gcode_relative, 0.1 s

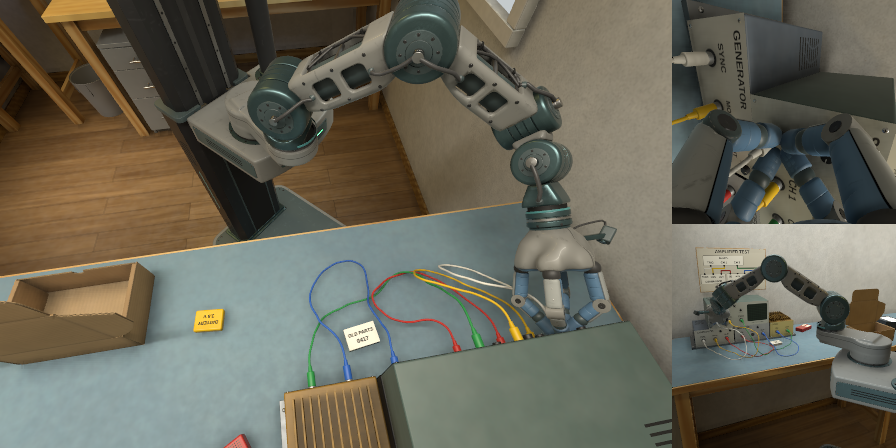R 811 -71 156, 62 -58 -53, -20 -77 60, 5, tips 0 -16 154, 9 0 151, 0 8 151, -15 0 154. Base. Camera 606 -382 664, -33 41 -85, 79 61 -1

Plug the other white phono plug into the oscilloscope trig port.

G91 G1 X-5.8 Y4.8 Z0.0 A0.0 B0.0 C0.0 S0.0
